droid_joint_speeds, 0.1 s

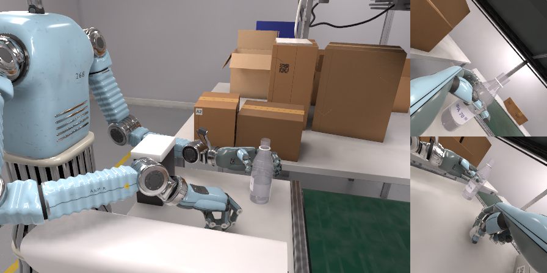R joints 32 51 -41 103 43 -42 16, 550 -119 32, 0 0 -100, 83 55 0, 23, tips 16 71 126, 27 110 128, 7 111 128, -9 61 65, -21 61 56. L joints 17 6 -10 81 13 -1 85, 654 68 110, 48 -88 0, -88 -48 0, 68, tips 16 -38 127, 25 -123 127, 6 -122 127, -11 -124 122, -27 -122 106. Torso joints 392. Camera 658 -730 542, -20 90 -40, 97 23 2

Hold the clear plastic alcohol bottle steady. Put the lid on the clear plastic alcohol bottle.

[0.37, 0.19, -0.06, 0.06, 0.66, -0.05, -0.38, 0.92, 0.000, 0.000, 0.000, 0.000, 0.000, 0.000, 0.000, 0.000, 0.000, 0.000, 0.000, 0.000, 0.000, 0.000, 0.000, 0.00, 0.00, 0.00, 0.00, 0.00, 0.00, 0.00, 0.54, 0.000, -0.052, 0.010, -0.010, 0.040, 0.000, 0.002, 0.019, 0.001, 0.000, 0.000, 0.000, 0.000, 0.000, 0.000, 0.000]
